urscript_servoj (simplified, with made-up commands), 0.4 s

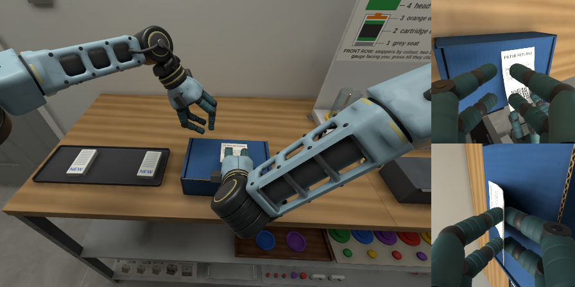R joints 126 6 -128 127 -133 75 135, 477 -20 954, 85 0 -53, -53 0 -85, 0, tips 19 -5 131, 19 6 131, -19 6 130, -19 -6 130. L joints 108 29 -106 73 -51 70 -53, 563 62 1006, 1 -48 -88, 0 -88 48, 12, tips 19 14 131, 19 -14 131, -19 -14 131, -19 14 131. Torso joints 646. Base. Camera 137 7 1349, 71 5 -70, 7 -100 0
right: servoj([2.2039, 0.0979, -2.2345, 2.2087, -2.3192, 1.3090, 2.3479])
right: rq_move(255)
right: set_thumb([0.019, -0.005, 0.131])
right: set_index([0.019, 0.006, 0.131])
right: set_middle([-0.019, 0.006, 0.130])
right: set_ring([-0.019, -0.006, 0.130])
left: servoj([1.8803, 0.5148, -1.8426, 1.2820, -0.8982, 1.2130, -0.9197])
left: rq_move(229)
left: set_thumb([0.019, 0.014, 0.131])
left: set_index([0.019, -0.014, 0.131])
left: set_middle([-0.019, -0.014, 0.131])
left: set_ring([-0.019, 0.014, 0.131])
set_torso([0.646])
set_base([0.000, 0.000, 0.0000])

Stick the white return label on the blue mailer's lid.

right: servoj([2.2050, 0.0997, -2.2330, 2.2089, -2.3154, 1.3066, 2.3447])
right: set_thumb([0.019, 0.003, 0.127])
right: set_index([0.019, -0.007, 0.124])
right: set_middle([-0.019, -0.004, 0.125])
right: set_ring([-0.019, 0.004, 0.125])
left: servoj([1.7785, 0.2730, -1.8651, 1.1261, -0.8759, 1.0799, -0.8924])
left: set_middle([-0.019, -0.015, 0.131])
set_base([0.000, 0.000, -0.0001])
